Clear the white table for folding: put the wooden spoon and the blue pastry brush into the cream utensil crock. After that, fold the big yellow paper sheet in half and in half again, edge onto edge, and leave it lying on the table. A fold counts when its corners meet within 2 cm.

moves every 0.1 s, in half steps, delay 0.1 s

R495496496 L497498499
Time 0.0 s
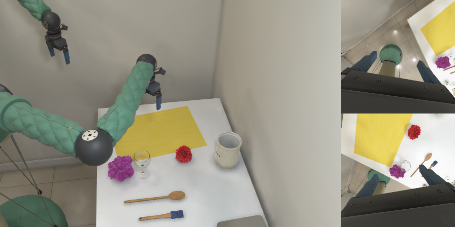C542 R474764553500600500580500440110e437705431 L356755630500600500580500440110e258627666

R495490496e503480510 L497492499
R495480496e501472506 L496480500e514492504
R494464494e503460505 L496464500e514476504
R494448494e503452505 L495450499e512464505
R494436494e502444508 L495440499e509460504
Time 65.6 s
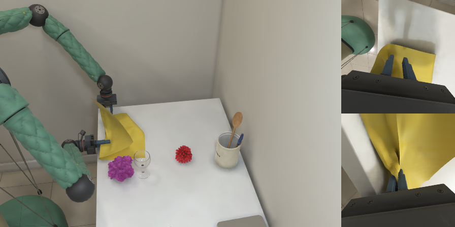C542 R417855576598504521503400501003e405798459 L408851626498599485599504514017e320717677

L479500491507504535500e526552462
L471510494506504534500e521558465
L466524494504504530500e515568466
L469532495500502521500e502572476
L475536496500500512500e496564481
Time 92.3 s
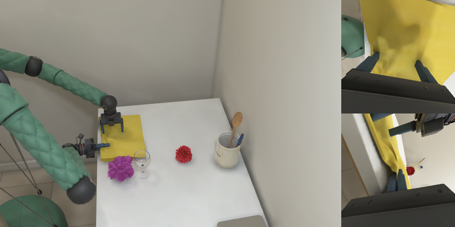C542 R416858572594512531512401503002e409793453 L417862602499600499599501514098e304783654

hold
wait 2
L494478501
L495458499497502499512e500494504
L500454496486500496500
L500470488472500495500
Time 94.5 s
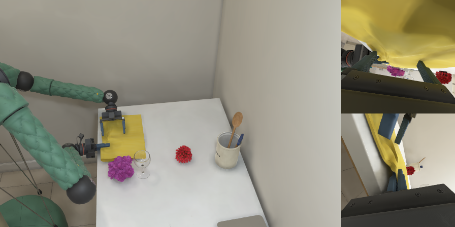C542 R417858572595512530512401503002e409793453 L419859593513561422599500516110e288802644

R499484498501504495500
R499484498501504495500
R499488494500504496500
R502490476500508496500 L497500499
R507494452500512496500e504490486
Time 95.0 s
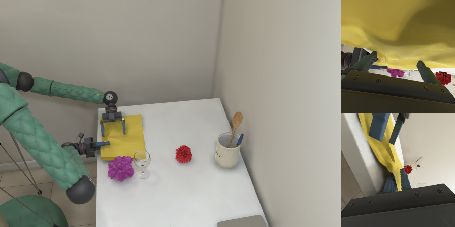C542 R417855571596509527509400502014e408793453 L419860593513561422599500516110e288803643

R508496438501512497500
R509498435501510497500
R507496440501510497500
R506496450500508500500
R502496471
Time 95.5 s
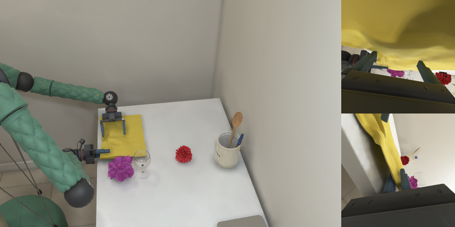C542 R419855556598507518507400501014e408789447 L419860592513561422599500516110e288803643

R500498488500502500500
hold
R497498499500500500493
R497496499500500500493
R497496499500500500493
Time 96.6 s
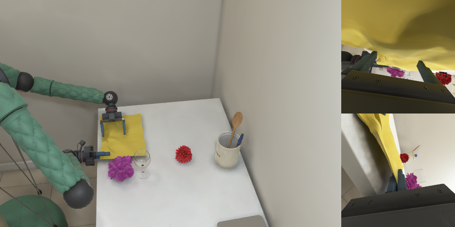C542 R420855554598507517507400501002e408788445 L419860593513561422599500516110e288803643

L500490500498500517490
L503492501499500519500
L507494500498500513482
L507498500500500507500
L507500500501500502494
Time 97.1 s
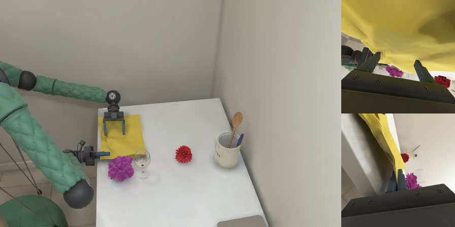C542 R420855554598507517507400501002e408788445 L421858593507561421598510516092e293800643

L504502502502500496500e514500485
L504504502503500489500
L500506500504500486500
L497508499504500486507
L493506500504500491500
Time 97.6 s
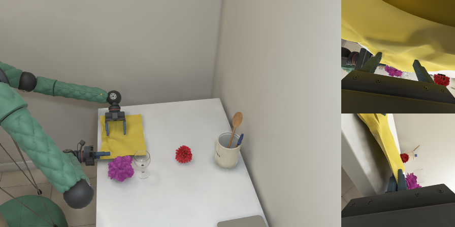C542 R420855554598507517507400501002e408788445 L422859593511561422599503516086e292801641

L490504499502500496508
L488502500
L487502498500500500507
L487502498
L487502498
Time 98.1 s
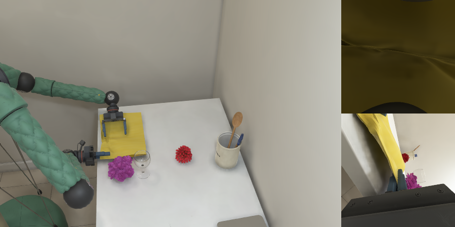C542 R420855554598507517507400501002e408788445 L421860593513561422599500516105e290802642

hold
hold
hold
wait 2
R497492499492500498500
R498484501484500496500
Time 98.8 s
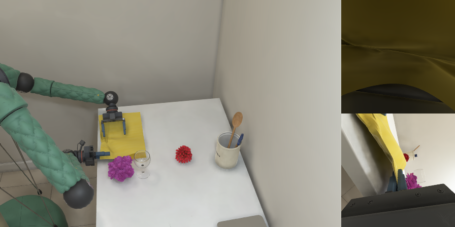C542 R420855554598507517507400502002e408788445 L420860593513561422599500517106e288803642

R499478503475500493500
R498472504467498491500e504496500
R498470504464498489500e496500493
R496468505462498490500e497500495
R496464509462500490500e490504494
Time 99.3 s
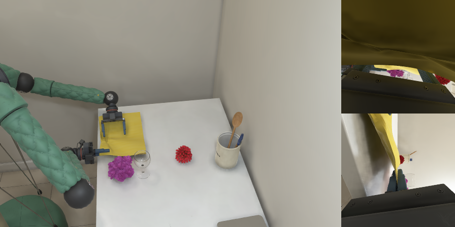C542 R419850555598505517500404528002e409787444 L420860593513561422599500517106e288803642

R496458516462500490500e491504496
R494454522462500490500e493506500
R495454524460498491500e490510499
R494456526461498492500e493512504
R492458530461498492500e488516507
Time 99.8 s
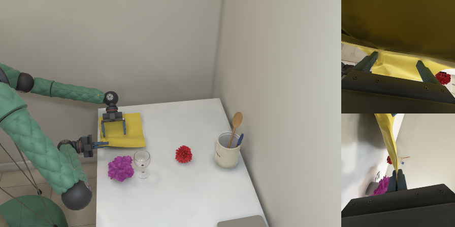C542 R419840559598504517493419559002e407788443 L420860593513561422599500517106e288803642

R493458536461500492500e484522512
R491462537461500492500
R491466540461498492500e496520525
R490468543460498491500e484528521
R489474541461498492500e482530524
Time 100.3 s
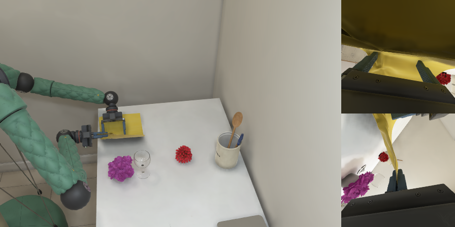C542 R417830570599504517488448584002e403794447 L420860593513561422599500517106e289803642

R489474541461498492500
R491478544461498492500e499522538
R490482547461498492500e478534534
R488488548461498492500e477536536
R489490545461498492500
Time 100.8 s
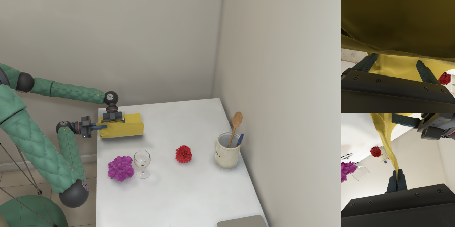C542 R415826580599504516485477596002e400800453 L420860593513561422599500516106e289803642

R489492550460498491500
R491494549461498492500e489528545
R488498548462498494500e472536539
R488500544464498493500e475530537
R490500536471498494500
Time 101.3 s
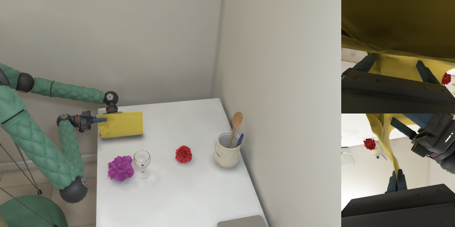C542 R413825594599504516483515597002e395809466 L420860593513561422599500516106e289803642

R493500525481498495500
R498500513489500497500
R498498504
hold
hold
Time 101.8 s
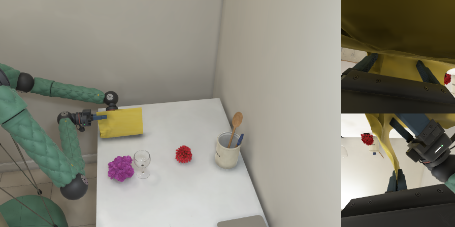C542 R412826597599504516483524596002e395810469 L420860593513561422599500516106e289803642

R497496499
hold
hold
L496484509503500501474
L499464522504500500500
L507448540509500499500
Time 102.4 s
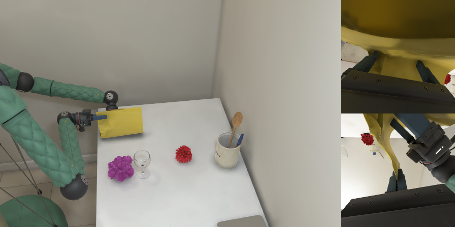C542 R412826597599504516483524596002e395810469 L420858594513561422599501517094e288803642

L515448558513500502500
L528464576520500502500
L539482595525500504500
L543494600528500505500
L543496600528500505500
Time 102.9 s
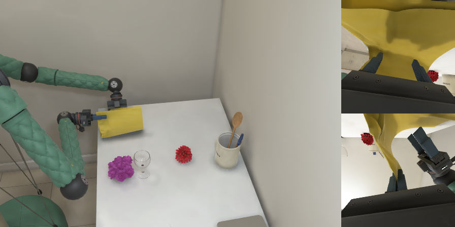C542 R412826597599504516483524596002e395810469 L427850612511573432599500516080e294793652

L540504594528500505500
L535516581524500502500
L520532551515500503500
L506546522507500500500
L499542503
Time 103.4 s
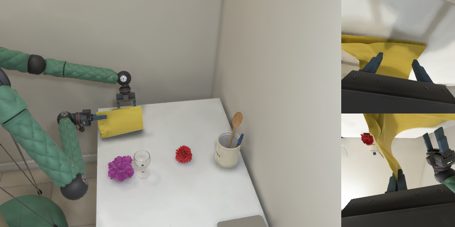C542 R412826597599504516483524596002e395810469 L436855631508584447599500516080e307780654

L497530499
L497512499
hold
hold
hold
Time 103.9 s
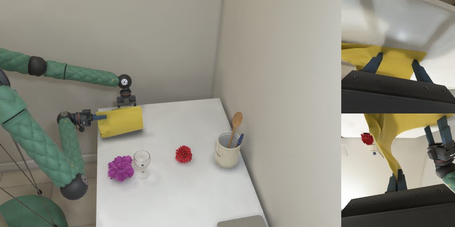C542 R412826597599504516483524596002e395810469 L436860631509585447599500516080e309781651

hold
L497500499
L497498499
R499498503497496499500 L502498499
R503500505495494499500 L506498499
R506500510490490499500 L509498499
R507502512487486498500 L512498500
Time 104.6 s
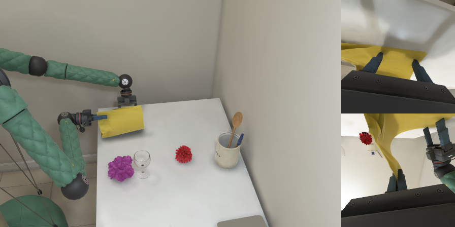C542 R413826598598504519481527595002e396809469 L437860632509585447599500516080e310780650

R507502512486486496500 L510498501
R507504512489486497500 L507498500
R506500510491490496500 L502500499
R502500508494492497500 L499502498
R500498504
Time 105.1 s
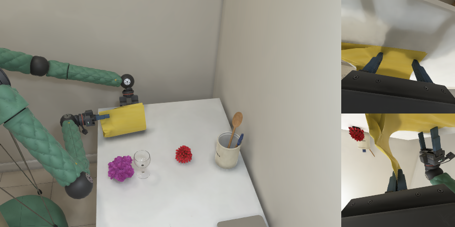C542 R415827601596504529472536589002e401805467 L440860632509585447599500516080e313778648

hold
hold
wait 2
R493502508492500498500
R492508518483498494500
R489514529474498492500
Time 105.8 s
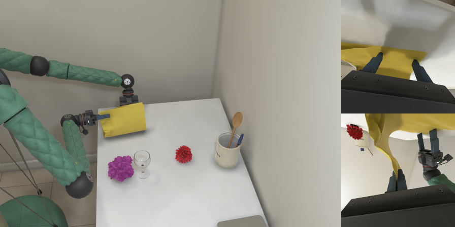C542 R415828602595504530471540587002e402805468 L440860632509585447599500516080e314778648

R489518536466498489500
R486522540464498489500
R487526537463498487500
R486528536463498487500
R487532533461498488500
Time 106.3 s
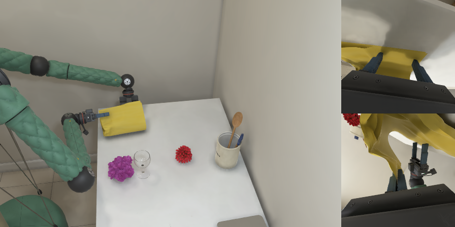C542 R413834612595503530475567570002e401808477 L440860632509585447599500516080e314778648

R487534530461498488500
R488536528461498488500e500508544
R489538525464498489500e501506541
R491542524464498489500e499508542
R490542519462498490500
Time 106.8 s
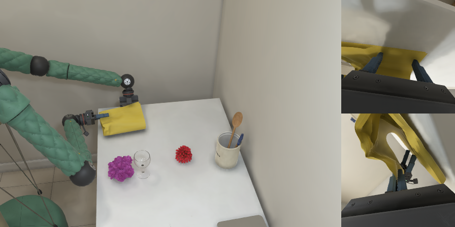C542 R410846620595504530484590540002e400811489 L440860632509585447599500516080e314778648

R493540516462498490500
R494532513460498495500
R494524510462496501500
R494516510466496506500
R495514507471498505500
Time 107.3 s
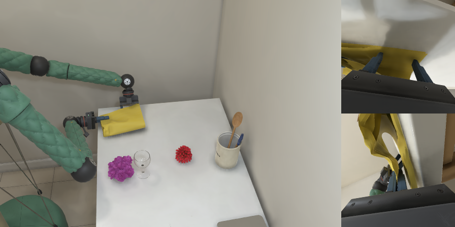C542 R409853623595510530486598511002e400812493 L440860632509585447599500516080e314778648

R495520503479498508500
R497524499
R497518499497500502500
R497506499498500501500
hold
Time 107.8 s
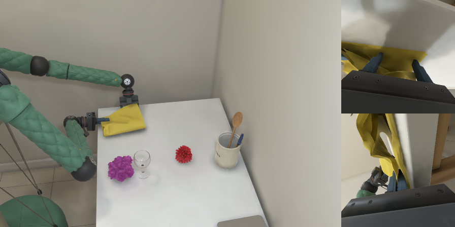C542 R409858624594517529483598498002e400812495 L440860632509585447599500516080e314778648

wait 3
R498500501
L496500500
R497500499 L495488512
L493472527e505490501
L489454545
L487442558501500502490
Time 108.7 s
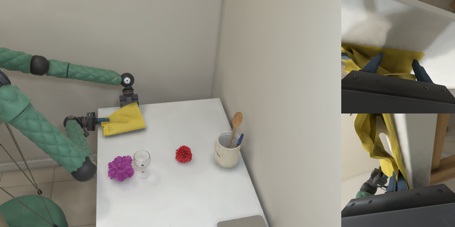C542 R409859624594518529482598498002e400812495 L439857636509585447599500516080e312777651

L488428560506500506490
L493416552513500511490
L497410534519500517490
L499414519523498519500
L500430507519500517500
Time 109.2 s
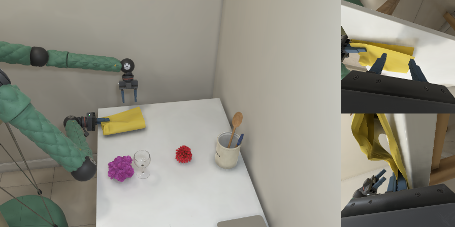C542 R409859624594517529482598498002e400812495 L438839648501590456598507517060e313765661

L497450506513500511500
L497472502506500506500
L497488502
hold
hold
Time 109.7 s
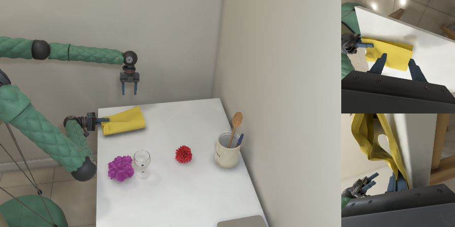C542 R409859624594517529482598498002e400812495 L438830649495593464598513518060e315761662

hold
hold
L501498478506498499510
L507502457512496497500
L513506430519496496500
L517508417522494494500e522512466
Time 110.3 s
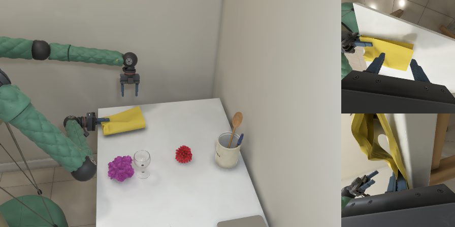C542 R409859624594517529482598498002e400812495 L439831645496595468597511520070e316761661

L521508405526494492500e528512461
L522508402527492494500e534508455
L521508405527492494500
L520514403527492494500
L519530413521494497500
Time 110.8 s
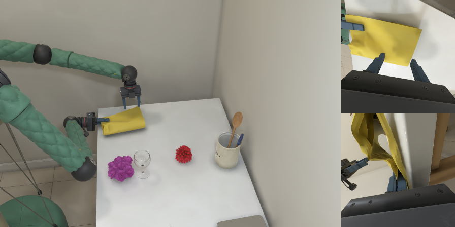C542 R409859624594517529482598498002e400812495 L445834622502599489596501527070e320763654

L515546427514496501500
L511560447507498505500
L507566464501500506500
L502562483
L499556491
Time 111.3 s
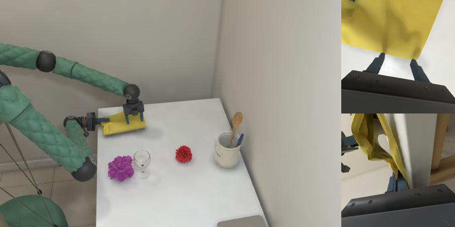C542 R409859624594517529482598498002e400812495 L449849605500600500595500530070e330767637

L498546497
L497538495
L497522499
hold
hold
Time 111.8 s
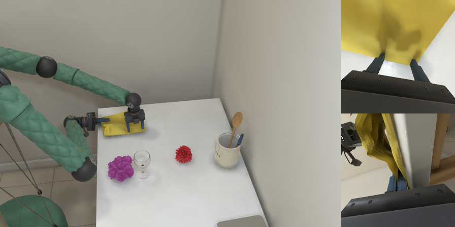C542 R409859624594518529482598498002e400812495 L450859604500600500595500530070e331769633

L497496499
L497498499
L497504499
L497512502
L497516502
L497516502
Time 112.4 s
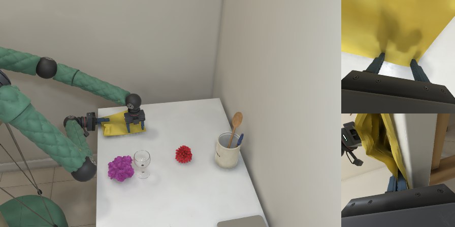C542 R409859624594518530482598498002e400812495 L450860604500600500595500530070e331770632

hold
L497512502
hold
L497508502
hold
hold
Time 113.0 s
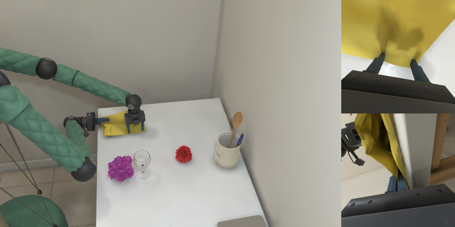C542 R409859624594517529482598498002e400812495 L450861604499600499595501530070e331770631

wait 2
L496484500e500502493
L491462501502500499490
L478436499502502499490
L460420495502504499480
L430434490499506498500
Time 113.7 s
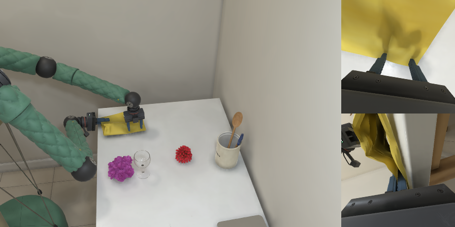C542 R409859624594517529482598498002e400812495 L447853604500600500596500529051e327769640

L406460485499510498500
L392478481498512501500
L396486479499510503500e439522551
L414510483499508503500e450528529
L437534483
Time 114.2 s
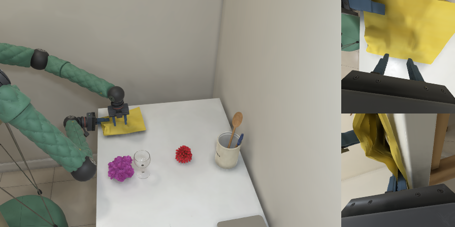C542 R409859624594517529482598498002e400812495 L426845601501600500598499522050e313772655

L463542484500498500500
L483542482500494500500
L496534481500492500500
L501530478500490500500
L502526480500488500500
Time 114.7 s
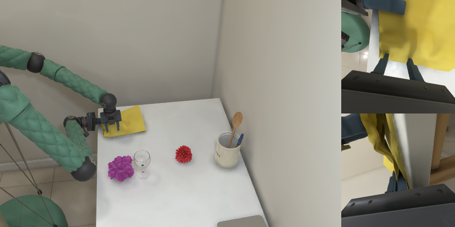C542 R409859624594517529482598498002e400812495 L418856596500600500597500524050e308779654

L503522485500490500500
L500512493500494500500
hold
hold
L498498497499500498500
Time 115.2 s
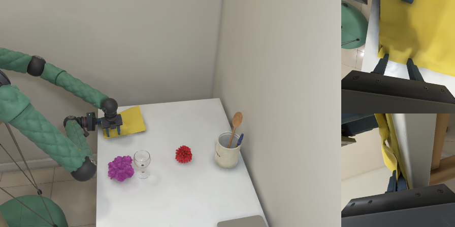C542 R409859623594517529482598498002e400812495 L419859594500600500595500530050e309780651

hold
hold
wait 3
L497504499
L497510499
L498514497
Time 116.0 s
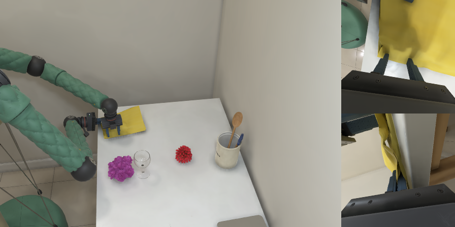C542 R409859623594517529482598498002e400812495 L419860594500600500595500530050e309780651

L498518497
R498490501
R498482501
hold
R500492500
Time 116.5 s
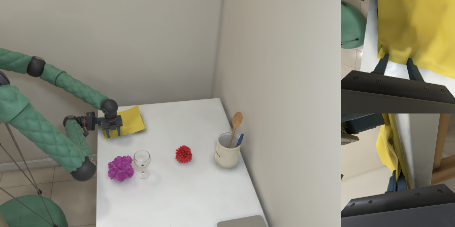C542 R409857623594518529482598498002e400812495 L419861593500600500596500530049e309781650

hold
hold
hold
R498496501500500500512
hold
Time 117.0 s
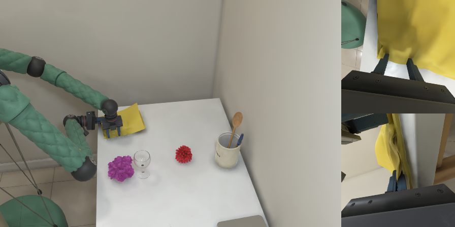C542 R409857623594518529482598498002e400812495 L419861593500600500595500530049e309781650

hold
hold
R488496495
R471492489
R452490484
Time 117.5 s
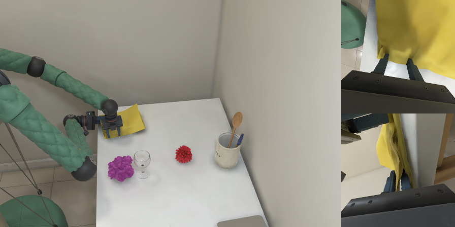C542 R408857623594518529482598498014e400812494 L419861593500600500595500530049e309781650

R442486483
R436482481499500498516
R430476478
R435472480
R447470484
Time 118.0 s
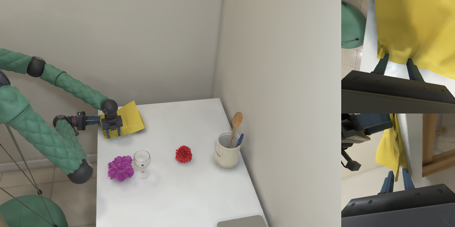C542 R394853619594518529482598498030e396814493 L419861593500600500595500530049e309781650

R466474489
R483486494
hold
hold
hold
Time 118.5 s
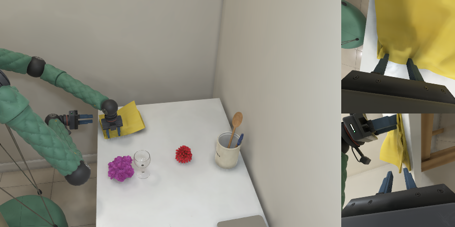C542 R387849616594518529482598498030e393816492 L419861593500600500595500530049e309781650

L496490500
L496470500
R497496499 L497450502
L497436506500500500510e504484514
L494430522499500503500
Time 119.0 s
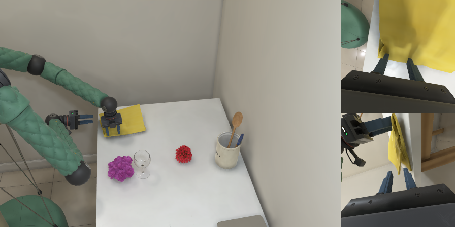C542 R387849616594518529482598498030e393816492 L419853594500600500595500530050e309778653

L488428535499500505500
L486430547497500506500
L486434552497500506500
L488448544497500506500
L492462530499500505500
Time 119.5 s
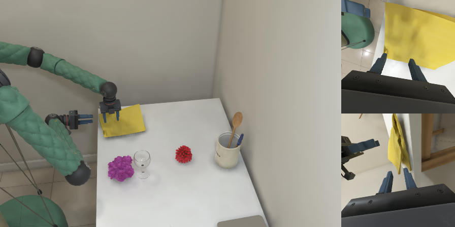C542 R387849617594518529482598498030e393816492 L416839604496600498595505530060e307772661

L495478515
hold
hold
hold
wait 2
L497500499
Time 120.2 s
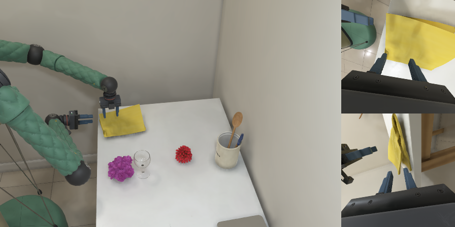C542 R387849616594518529482598498030e393816492 L416835607494600497595507530060e306770664

hold
L497498499
hold
hold
R502490503503500501470 L513494515502500499480
R507482505 L533492534502500496500
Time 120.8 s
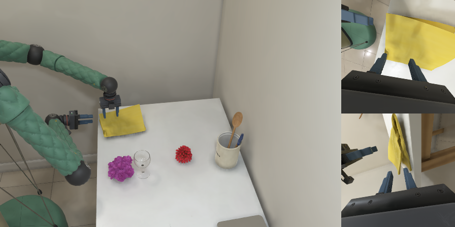C542 R387849616594518529482598498030e393816492 L416835607494600498595507530060e306770664

R516476507 L557490555501500495500e530482485
R521476509 L572490565501500495500e536480479
R531482514502500499500 L579492572502500492500
R542490517 L576498572502500492500
R551496521 L566512563
